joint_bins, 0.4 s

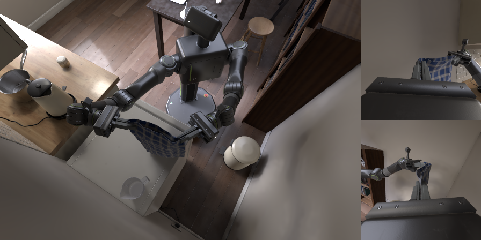R joints 85 67 45 119 -99 124, 557 -444 482, 44 90 -4, 86 -41 30, 2. L joints 106 -11 32 82 -34 129, 649 -291 499, 31 -92 26, -93 -35 -13, 3. Torso joints 545. Camera 836 -354 1103, -38 11 -92, 25 97 1

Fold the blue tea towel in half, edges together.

128 128 128 128 128 128 0 126 128 133 123 127 133 0 128
